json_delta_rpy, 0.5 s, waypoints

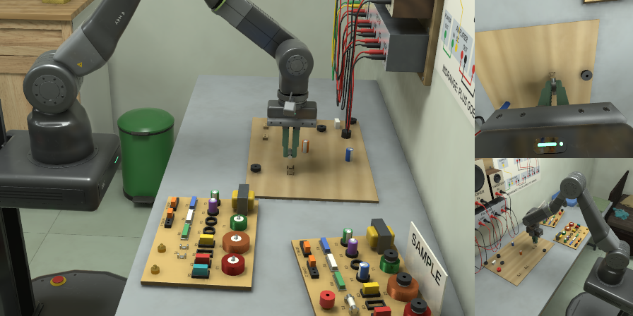R 603 11 65, 0 0 -100, -100 0 0, 9. Base. Camera 565 -1333 735, -6 89 -46, 100 7 1

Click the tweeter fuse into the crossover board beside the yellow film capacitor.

{"arm": {"position": {"x": -92.2, "y": -159.7, "z": 21.8}, "rotation": {"roll": 0.0, "pitch": 0.5, "yaw": 0.0}, "grip": 0.06}, "base": {"forward": -0.1, "left": 0.0, "turn_left": 0.0}}
